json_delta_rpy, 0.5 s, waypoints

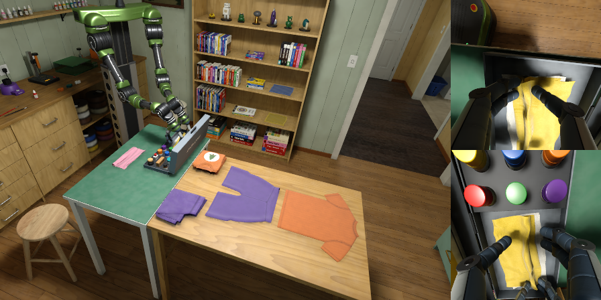R 699 -168 863, 0 0 -100, -93 -36 0, 46, tips 0 -32 146, 12 31 146, -12 31 146. L 633 -18 829, 0 0 -100, 94 33 0, 18, tips 0 18 145, 12 -17 147, -12 -18 146. Base. Camera 1856 -1167 1895, -48 66 -58, 78 62 6

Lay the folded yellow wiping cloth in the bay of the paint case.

{"right": {"thumb": {"thumb_x": 0.0, "thumb_y": -0.1, "thumb_z": -0.7}, "index": {"index_x": 0.0, "index_y": 0.1, "index_z": -0.1}, "middle": {"middle_x": 0.0, "middle_y": 0.1, "middle_z": -0.1}}, "left": {"position": {"x": -2.9, "y": -0.9, "z": -0.5}, "grip": 0.01, "thumb": {"thumb_x": 0.0, "thumb_y": -9.5, "thumb_z": 0.1}, "index": {"index_x": 0.0, "index_y": 9.2, "index_z": 0.1}, "middle": {"middle_x": 0.0, "middle_y": 7.4, "middle_z": 0.0}}}
